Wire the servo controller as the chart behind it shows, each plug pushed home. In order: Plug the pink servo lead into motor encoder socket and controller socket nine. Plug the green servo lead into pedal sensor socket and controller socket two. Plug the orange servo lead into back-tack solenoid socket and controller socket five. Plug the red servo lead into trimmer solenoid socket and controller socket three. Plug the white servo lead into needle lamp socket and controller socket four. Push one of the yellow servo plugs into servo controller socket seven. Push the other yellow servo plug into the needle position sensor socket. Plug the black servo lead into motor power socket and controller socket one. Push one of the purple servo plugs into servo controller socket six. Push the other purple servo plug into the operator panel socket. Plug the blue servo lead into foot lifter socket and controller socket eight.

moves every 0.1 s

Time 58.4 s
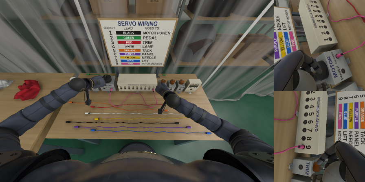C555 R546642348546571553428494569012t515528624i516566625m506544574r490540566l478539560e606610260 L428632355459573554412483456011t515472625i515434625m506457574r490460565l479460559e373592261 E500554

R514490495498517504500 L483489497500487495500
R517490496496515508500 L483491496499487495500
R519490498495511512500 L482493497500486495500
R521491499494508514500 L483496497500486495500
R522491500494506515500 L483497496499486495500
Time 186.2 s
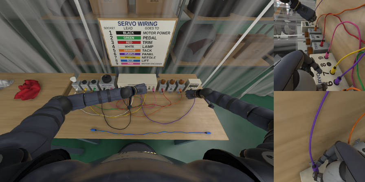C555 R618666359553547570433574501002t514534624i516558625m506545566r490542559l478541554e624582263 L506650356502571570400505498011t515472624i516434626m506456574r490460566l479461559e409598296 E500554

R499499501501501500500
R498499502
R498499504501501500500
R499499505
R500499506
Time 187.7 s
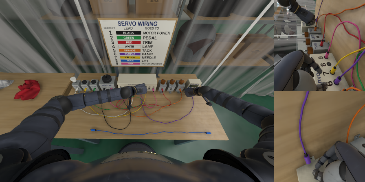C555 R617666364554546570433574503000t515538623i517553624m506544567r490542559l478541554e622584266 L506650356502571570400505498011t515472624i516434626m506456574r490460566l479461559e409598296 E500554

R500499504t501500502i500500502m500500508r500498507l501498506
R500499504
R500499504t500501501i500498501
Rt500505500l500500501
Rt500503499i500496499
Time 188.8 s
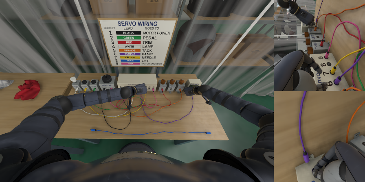C555 R617665366554546570433574503000t515537624i517551625m506544572r490540564l479539558e622584267 L506650356502571570400505498011t515472624i516434626m506456574r490460566l479461559e409598296 E500554

Rm500500502
Ri499507498l500500501
hold
hold
R499498499
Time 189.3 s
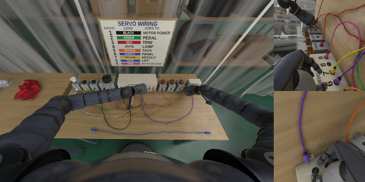C555 R617665366554546570433574503011t515528624i515565625m506544574r490540566l479539560e622584267 L506650356502571570400505498011t515472624i516434626m506456574r490460566l479461559e409598296 E500554

R496494497
R492489493500500501500
R488483489500500503500
R487479488500501505500
R492483489500501510500
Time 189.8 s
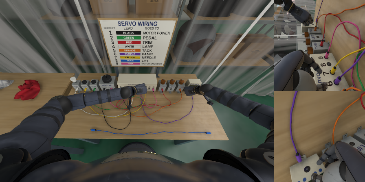C555 R612658361552550569429570503011t515528624i515565625m506544574r490540566l479539560e625581263 L506650356502571570400505498011t515472624i516434626m506456574r490460566l479461559e409598296 E500554

R499490493501501515500
R505498497501501518500
R510503500501502518500
R512504501501502518500
R511505500501502518500
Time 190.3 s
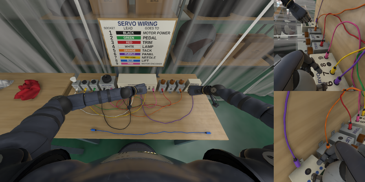C555 R615658360537562569412546506011t515528624i515565625m506544574r490540566l479539560e628577259 L506650356502571570400505498011t515472624i516434626m506456574r490460566l479461559e409598296 E500554

R511505500501502517500
R510505500501501517500
R510504501501501518500
R509504502502502518500
R508504503502502517500
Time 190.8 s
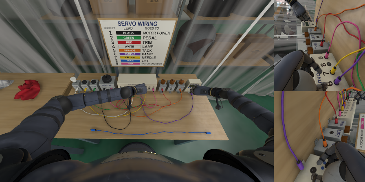C555 R620661360516570570401511511011t515528624i515565625m506544574r490540566l479539560e625586257 L506650356502571570400505498011t515472624i516434626m506456574r490460566l479461559e409598296 E500554

R507504503501501515500
R505503503501501512500
R502501503501501508500e490513507
R501501501500501504500
R500501500
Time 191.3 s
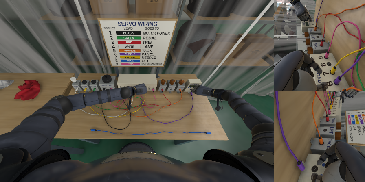C555 R622662361505571571401495512011t515528624i515565625m506544574r490540566l479539560e619593261 L506650356502571570400505498011t515472624i516434626m506456574r490460566l479461559e409598296 E500554

hold
hold
R499509499
R499518498e490514504
R498523498500501500500
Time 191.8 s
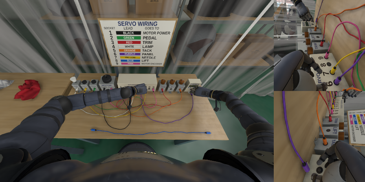C555 R621667361505571571401495512011t515528624i515565625m506544574r490540566l479539560e617596262 L506650356502571570400505498011t515472624i516434626m506456574r490460566l479461559e409598296 E500554

R499522499
R500518500
R500513500
hold
R500503500
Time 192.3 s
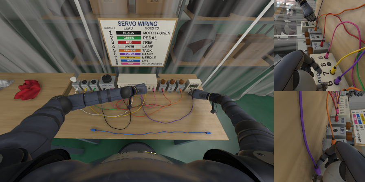C555 R621674361506570571401495513011t513528624i515565625m506544574r490540566l479539560e612601266 L506650356502571570400505498011t515472624i516434626m506456574r490460566l479461559e409598296 E500554

R500502500
Rt503499500
Rt504499500
Rt503504500i500496500
hold
R500500500i501495500
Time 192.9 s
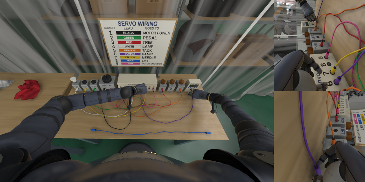C555 R621674361506570571401495513010t513529624i515563625m506544574r490540566l479539560e612601266 L506650356502571570400505498011t515472624i516434626m506456574r490460566l479461559e409598296 E500554

Rt503505500i501495500
Rt502504500i500495500
Rt502504500i501495500
R500500499t502501500i500498500
R500495495500500499500t502505499i501495498m500500499l500500499
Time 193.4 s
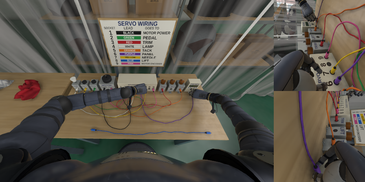C555 R621674361506571571401495513004t514532625i516558626m506544574r490540566l479539560e612600266 L506650356502571570400505498011t515472624i516434626m506456574r490460566l479461559e409598296 E500554

R500490491500499496500t502510497i501491496m500500497r500500497l500500497
R499490492499499492500t501509497i501492497l501500497
R498493494499499489500t501505499i501496499m500500497r500500497
R496495497499498486500t500505499m500500497r500500497l500500498
R496496499499498484500m500500497
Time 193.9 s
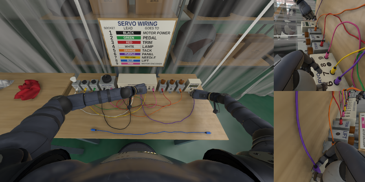C555 R621670358516570570401512511003t514533624i516558626m506544570r490540562l479539556e620595257 L506650356502571570400505498011t515472624i516434626m506456574r490460566l479461559e409598296 E500554

R496497499499498484500m500500497r500501498l500501498
R496496498499497483500
R497496497499497483500e510478503
R497496498499498483500e509478505
R497497498498498483500
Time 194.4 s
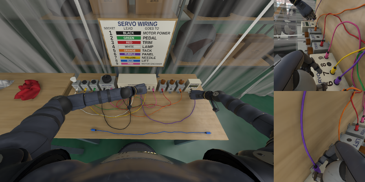C555 R620668357533564569409540507003t514533624i516558626m506544567r491541560l479540554e625585256 L506650356502571570400505498011t515472624i516434626m506456574r490460566l479461559e409598296 E500554

R496497498498498483500
R496497498499498483500
R497497498499498484500
R498497498499499485500
R498498500500499487500
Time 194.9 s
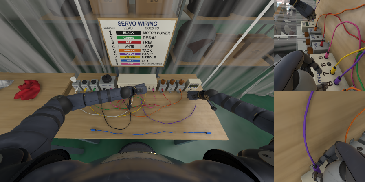C555 R618666355550552570427568502003t514533624i516558626m506544567r491541560l479540554e626582258 L506650356502571570400505498011t515472624i516434626m506456574r490460566l479461559e409598296 E500554

R499500505500499492500
R500501508500500496500
R500501506
R500500502500500499500
hold
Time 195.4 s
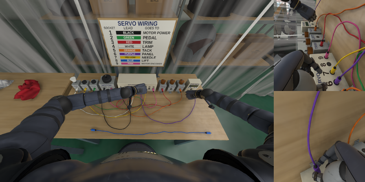C555 R618666358554547570433574501003t514533624i516558626m506544567r491541560l479540554e625584260 L506650356502571570400505498011t515472624i516434626m506456574r490460566l479461559e409598296 E500554

hold
hold
hold
R500500502499501500500
R500501503499502500500
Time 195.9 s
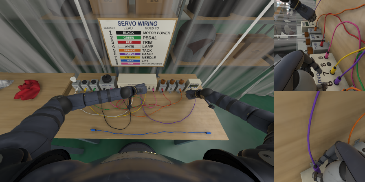C555 R618666358554548569433574501003t514533624i516558626m506544567r491541560l479540554e624584261 L506650356502571570400505498011t515472624i516434626m506456574r490460566l479461559e409598296 E500554

R499501504500502500500
R500500504500502500500
R501500504500502500500
R500500505500502500500
R499500506
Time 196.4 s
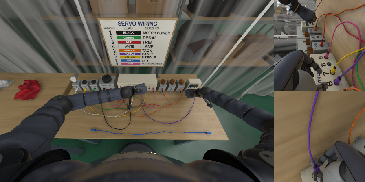C555 R618666361557548567433574504003t514533624i516558626m506544567r491541560l479540554e623586263 L506650356502571570400505498011t515472624i516434626m506456574r490460566l479461559e409598296 E500554

R499499506
R500499504
hold
R500500500
hold
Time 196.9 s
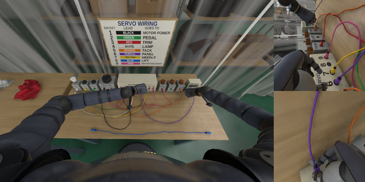C555 R618666362557548567433574504003t514533624i516558626m506544567r491541560l479540554e622586264 L506650356502571570400505498011t515472624i516434626m506456574r490460566l479461559e409598296 E500554

Rt500506498i501493498
Rt500511496i501489496m500500498r499501498l500501499
R500500501m500500497l500501498
Rt501512497i502488496r500501498
R500499502m500501498r500501498l500501498
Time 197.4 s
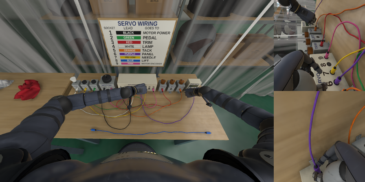C555 R618666362557548567433574504002t514533624i516557625m506544565r490542558l479541553e622586264 L506650356502571570400505498011t515472624i516434626m506456574r490460566l479461559e409598296 E500554

R500499503t501515496i502486495m500501498r500501498
R499500505t501517494i502484493
R499499506t502519493i503481492
R499499508500500500500t502522492i504479491
R499499509t502524491i504477490
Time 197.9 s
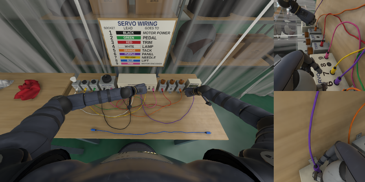C555 R618666364557548566433574503002t514534624i516557625m506545563r490543556l478542551e621587266 L506650357502571570400505498011t515472624i516434626m506456574r490460566l479461559e409598296 E500554

R498498509t502525490i504476489
R498498510i504476489
R498498511
hold
R498498510 L499501502
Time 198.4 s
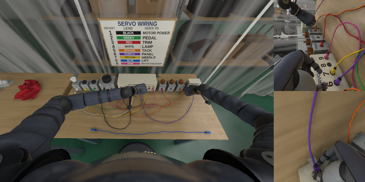C555 R618666366557548566433574503002t516534624i517557625m506545563r490543556l478542551e620587268 L506649357502571570400505498011t515472624i516434626m506456574r490460566l479461559e409598297 E500554

hold
hold
R499498506 L500501501
L500501501
Rt499519493i502482492
R499499503t500507498i501494498
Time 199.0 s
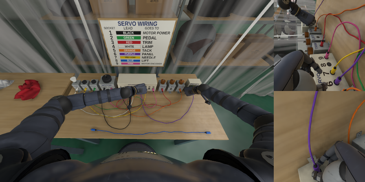C555 R618666366557548566433574503002t516534624i516557625m506545563r490543556l478542551e620587268 L506650357502571570400505498011t515472624i516434626m506456574r490460566l479461559e409598296 E500554

R499498500t500499500i501501500
R497495498501500501500t500498500i501502500 L496501498500498500500
R493490495501502501500t500497500i500503500 L492501493500496500500
R488483489502504501500t500496500i500503500 L488500488500494500500
R485479484503506502500i499506500m500498503r500499502l501498502 L485499486500492500500
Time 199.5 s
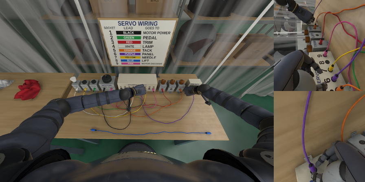C555 R615662363558548566432573507008t516530624i517561625m506545563r490543556l478542551e622586264 L503650353498571570400505492011t515472624i516434626m506456574r490460566l479461559e406601292 E500554

R488480479504509504500t499498500m500499503r500498506l500499503 L481500483500489500500
R492485475506512506500i498503500m500499507r500500505l500498506 L477501480500487500500
R498492472507514507500i499501500m500500505r500499503 L474501477501486500500
R501497472507514507500r500500502l500500503 L472501476501485500500
R502499473508514506500m500500502r500500502l501500502 L471502476500485500500
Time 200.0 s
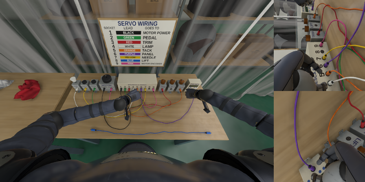C555 R612655349567548557429564530011t515528624i515566625m506544570r490541562l478539558e628582253 L490650342482571568405505469011t515472624i516434626m506456574r490460566l479461559e399609279 E500554

R503499473508515506500m500500502r500500502 L472502476500485501500
R504499472507515507500m500500502r500500502 L473502477500485501500
R504499472507515507500m500500502l500500501 L472502477500485501500e491505478
R504500472507515507500m500500502r500500502 L472501477501485500500e491504479
R504500472508515507500m500500502r500499501 L473502476501485500500e492505479
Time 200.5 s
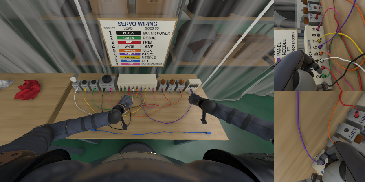C555 R614655335574549545433551555011t515528624i515566625m507543572r490541565l479539559e631578242 L475651331465571561416505446011t515472624i516434626m506456574r490460566l479461559e393613266 E500554

R504499472508515506500 L473502477500485501500
R504498473507515506500 L472501477500485501500
R504499473507515507500 L473502477500485500500
R504500472507515507500 L473502478500485500500
R504499472507515506500 L472502478500485501500
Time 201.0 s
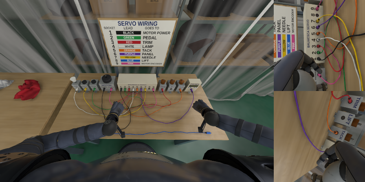C555 R616654319578554531446533578011t515528624i515566625m507543574r490540566l479539560e633571236 L459652318450571549434506425011t515472624i516434626m506456574r490460566l479461559e389614254 E500554

R504499473508515506500 L472502477500485501500
R504499473508515507500 L472502477500484501500e494498484
R504499472507515507500 L472502477500484501500
R505499472507515506500 L471505477500485501500
R504501471507515506500 L470507476500486500500
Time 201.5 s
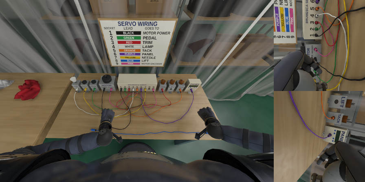C555 R619654302578561516470513594011t515528624i515566625m507543574r490540566l479539560e635565234 L441654303436571531461505408011t515472624i516434626m506456574r490460566l479461559e385613244 E500554

R504504470507515507500 L469509475500486500500
R503507470507515507500 L469512475500487500500
R503511471507514506500 L472513478500489501500
R502513472506513505500 L476512481500491501500
R502513476505511504500 L480510484500492500500e493492494
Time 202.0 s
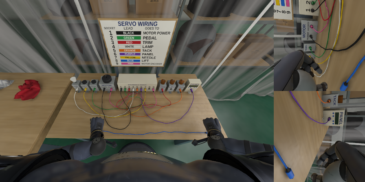C555 R620658287573568506493499600011t515528624i515566625m507543574r490540566l479539560e635566232 L427659291432571518481506402011t515472624i516434626m506456574r490460566l479461559e379608235 E500554

R501510482504508503500 L485508487500494500500
R500505490502504502500 L492505493
R500502496
hold
hold
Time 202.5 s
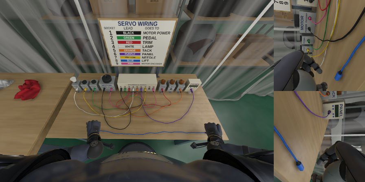C555 R620662280571571502503494600011t515528624i515566625m507543574r490540566l479539560e634568231 L421662286431571513487506401011t515472624i516434626m506456574r490460566l479461559e377606234 E500554

R500509501 L500509501499499500500
R500518502 L499518501
R500523501 L499522500500499500500
R501522501 L500522500
R500518500500501500500 L500518500
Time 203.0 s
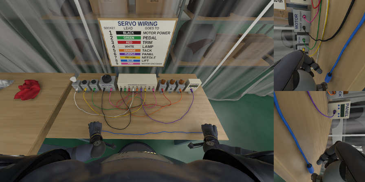C555 R621671281571571502503494600011t515528624i515566625m507543574r490540566l479539560e632576228 L421671287430571511489505401011t515472624i516434626m506456574r490460566l479461559e380609233 E500554

R500513500 L500513500
R500507500500500500500e499504502 L500507500500500500500
hold
Lt503501501
Rt504500500 Li499501500
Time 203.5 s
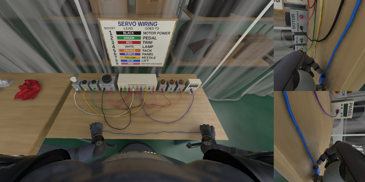C555 R620674281571571502503494600011t512528624i515566625m507543574r490540566l479539560e631579228 L421674287430571512489505401011t512471624i515434626m506456574r490460566l479461559e381610233 E500554

Rt504504500i500496500 Lt503497501i500505500
R501501500t503505500i500495500 Lt503495500i501506500
R501500500i501495500 L499501500t503494500i501507500
Rt503505500i501494500 Lt503493500i501508500
Rt502504500i500494500 Li501509499
